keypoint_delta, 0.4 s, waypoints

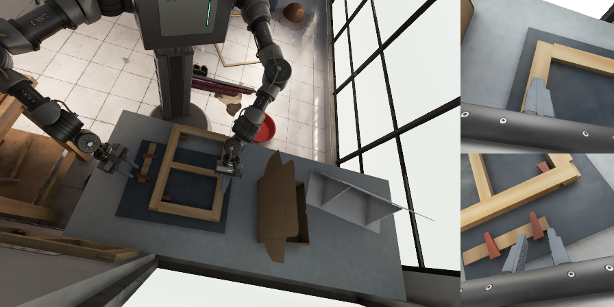R -217 892 274, 60 77 -22, -35 0 -94, 33. L 161 867 211, -8 75 -66, -99 0 12, 0. Base. Camera 1803, 20 90 39, 98 -21 0

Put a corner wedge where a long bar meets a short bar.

R509531497501501499500501499 L500500500 B500500500
